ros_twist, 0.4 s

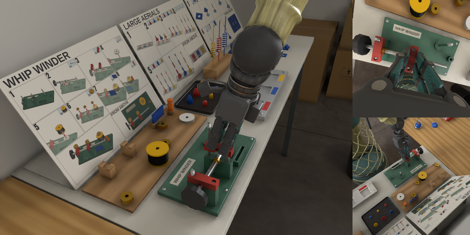R 705 122 109, 26 -2 -97, -9 -100 -1, 20. Camera 557 653 537, 36 -75 -55, -91 -40 -5

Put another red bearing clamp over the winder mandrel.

twist: {linear: {x: 0.000, y: 0.001, z: -0.046}, angular: {x: 0.00, y: 0.00, z: 0.00}}
gripper: {position: 0.000}
